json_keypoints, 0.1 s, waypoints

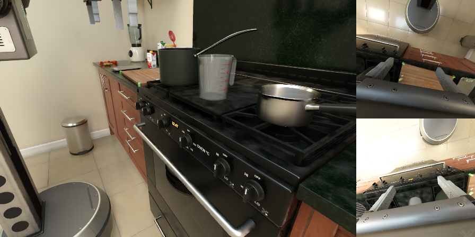R 393 -434 1179, 0 0 -100, 0 100 0, 110. L 386 -20 1218, 0 0 -100, 0 100 0, 110. Camera 216 -985 1140, 48 78 -41, 85 -53 -1
{"right": {"points": [393.4, -433.8, 1298.9, 393.4, -498.7, 1178.9, 393.4, -368.7, 1178.9]}, "left": {"points": [386.3, -20.0, 1338.2, 386.3, 45.1, 1218.3, 386.3, -84.9, 1218.2]}}

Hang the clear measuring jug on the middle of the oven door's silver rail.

{"right": {"points": [393.4, -433.8, 1298.9, 393.4, -488.7, 1178.9, 393.4, -378.7, 1178.9]}}
